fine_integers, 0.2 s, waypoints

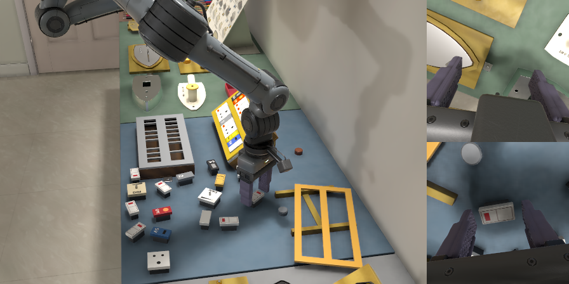R 394 -440 33, 0 0 -100, -81 -59 0, 62. L 292 357 151, 10 14 -99, 14 -98 -12, 94. Base. Camera 80 -1340 789, 19 82 -54, 97 -23 0
39397,-44022,3348,-27968,14282,95,6200,29249,35666,15148,-29992,-1950,-1618,9357,0,0,0

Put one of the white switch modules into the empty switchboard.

39437,-44038,3175,-27970,14277,73,6200,29246,35660,15138,-29994,-1949,-1618,9357,-5,3,-1
